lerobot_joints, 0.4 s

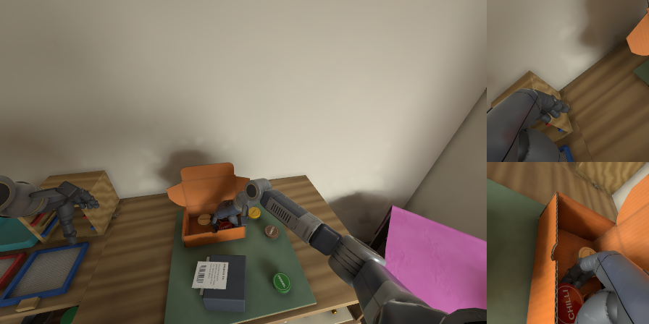R joints 22 55 -64 63 70 -64 -40, 581 -39 29, 0 0 -100, 40 92 0, 48, tips 14 15 124, 24 78 126, 6 79 125, -10 43 56, -22 42 51. L joints 58 64 -48 101 51 -97 16, 517 328 239, 0 0 -100, -100 0 0, 96, tips 15 10 124, 21 -103 125, 4 -104 125, -12 -104 122, -28 -103 103. Torso joints 614. Base. Camera 121 -16 644, 81 -16 -56, -19 -98 0
{"right_j1.pos": 21.7, "right_j2.pos": 55.2, "right_j3.pos": -63.7, "right_j4.pos": 62.7, "right_j5.pos": 70.0, "right_j6.pos": -63.7, "right_j7.pos": -39.8, "right_grip.pos": 50, "right_thumb_x.pos": 14.3, "right_thumb_y.pos": 15.2, "right_thumb_z.pos": 124.4, "right_index_x.pos": 23.7, "right_index_y.pos": 78.2, "right_index_z.pos": 125.5, "right_middle_x.pos": 6.4, "right_middle_y.pos": 78.8, "right_middle_z.pos": 125.4, "right_ring_x.pos": -10.1, "right_ring_y.pos": 42.7, "right_ring_z.pos": 55.9, "right_little_x.pos": -22.1, "right_little_y.pos": 42.2, "right_little_z.pos": 50.7, "left_j1.pos": 57.9, "left_j2.pos": 63.5, "left_j3.pos": -47.8, "left_j4.pos": 100.7, "left_j5.pos": 50.6, "left_j6.pos": -97.2, "left_j7.pos": 16.3, "left_grip.pos": 100, "left_thumb_x.pos": 15.2, "left_thumb_y.pos": 9.6, "left_thumb_z.pos": 123.8, "left_index_x.pos": 21.0, "left_index_y.pos": -102.7, "left_index_z.pos": 125.1, "left_middle_x.pos": 4.0, "left_middle_y.pos": -103.8, "left_middle_z.pos": 125.3, "left_ring_x.pos": -12.5, "left_ring_y.pos": -104.1, "left_ring_z.pos": 121.6, "left_little_x.pos": -28.2, "left_little_y.pos": -102.6, "left_little_z.pos": 103.2, "t1.pos": 614.3, "forward.pos": 0.0, "left.pos": 0.0, "turn_left.pos": 0.0}

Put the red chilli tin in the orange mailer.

{"right_j1.pos": 22.0, "right_j2.pos": 57.8, "right_j3.pos": -62.4, "right_j4.pos": 65.3, "right_j5.pos": 70.3, "right_j6.pos": -67.1, "right_j7.pos": -37.0, "right_grip.pos": 59, "right_thumb_x.pos": 14.3, "right_thumb_y.pos": 10.3, "right_thumb_z.pos": 124.5, "right_index_x.pos": 23.6, "right_index_y.pos": 82.7, "right_index_z.pos": 125.5, "right_middle_x.pos": 6.0, "right_middle_y.pos": 83.3, "right_middle_z.pos": 125.6, "right_ring_x.pos": -10.3, "right_ring_y.pos": 42.5, "right_ring_z.pos": 55.8, "right_little_x.pos": -21.5, "right_little_y.pos": 41.8, "right_little_z.pos": 51.0, "left_j1.pos": 58.0, "left_j2.pos": 63.5, "left_j3.pos": -47.8, "left_j4.pos": 100.7, "left_j5.pos": 50.7, "left_j6.pos": -97.2, "left_j7.pos": 16.3, "left_grip.pos": 61, "left_thumb_x.pos": 15.3, "left_thumb_y.pos": -11.3, "left_thumb_z.pos": 124.4, "left_index_x.pos": 21.0, "left_index_y.pos": -81.9, "left_index_z.pos": 125.6, "left_middle_x.pos": 4.1, "left_middle_y.pos": -82.6, "left_middle_z.pos": 125.3, "left_ring_x.pos": -12.5, "left_ring_y.pos": -83.0, "left_ring_z.pos": 121.6, "left_little_x.pos": -27.6, "left_little_y.pos": -86.0, "left_little_z.pos": 109.1, "t1.pos": 614.4, "forward.pos": 0.0, "left.pos": 0.0, "turn_left.pos": 0.0}
